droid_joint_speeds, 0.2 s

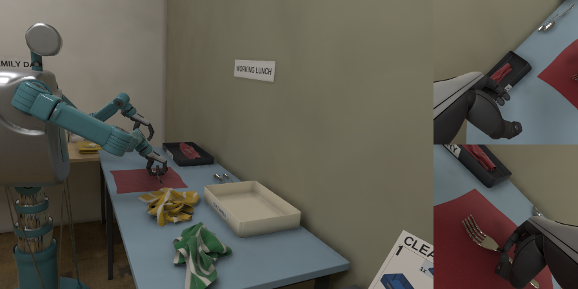R joints 68 14 -89 85 26 -73 81, 530 -16 5, 0 0 -100, 100 0 0, 0, tips 17 35 106, 19 55 108, 6 44 65. L joints 36 32 -24 118 26 -96 34, 505 231 134, 0 0 -100, -100 0 0, 46, tips 15 -16 124, 21 -78 126, 4 -77 125. Torso joints 345. Base. Camera 197 -1504 551, 38 89 -24, 93 -37 5

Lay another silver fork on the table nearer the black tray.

[0.00, 0.00, 0.00, 0.00, 0.00, 0.00, 0.00, 0.91, -0.001, -0.031, 0.009, -0.005, 0.038, -0.001, 0.000, -0.003, 0.014, 0.00, 0.00, 0.00, 0.00, 0.00, 0.00, 0.00, 0.52, 0.000, 0.000, 0.000, 0.000, 0.000, 0.000, 0.000, 0.000, 0.000, 0.000, 0.000, 0.000, 0.00]
